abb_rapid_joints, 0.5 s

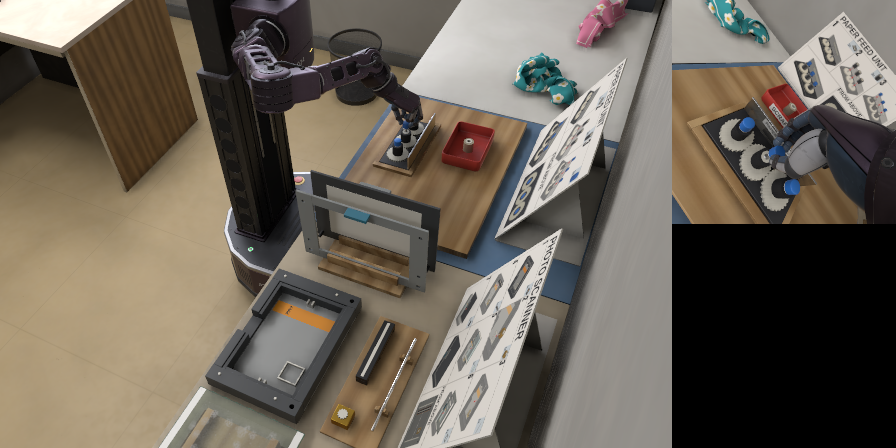R joints 118 52 -117 127 67 -58 67, 467 -123 100, -1 0 -100, 96 28 -1, 11, tips 14 27 104, 20 50 105, 5 51 105, -9 35 47, -18 35 43. Torso joints 553. Base. Camera 901 -1339 1130, -32 59 -74, 91 42 -6
MoveAbsJ [118.1,52.1,-116.8,126.6,67.3,-57.8,66.9], vmax, fine, tool0;
g_MoveTo 10.7;
Set_thumb [13.6,27.0,103.8];
Set_index [20.2,49.6,104.8];
Set_middle [5.2,50.9,105.1];
Set_ring [-8.8,35.3,47.4];
Set_little [-18.2,34.7,42.7];
Set_torso [553.5];
Set_base [0.0,0.0,0.0];

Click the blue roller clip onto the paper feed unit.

MoveAbsJ [116.7,52.0,-117.1,127.3,64.4,-57.7,68.6], vmax, fine, tool0;
g_MoveTo 0.0;
Set_thumb [12.6,38.0,100.8];
Set_index [19.4,45.7,103.5];
Set_middle [4.9,43.9,102.1];
Set_ring [-9.0,35.4,47.2];
Set_little [-17.7,33.9,43.2];
Set_base [0.0,-0.1,0.0];
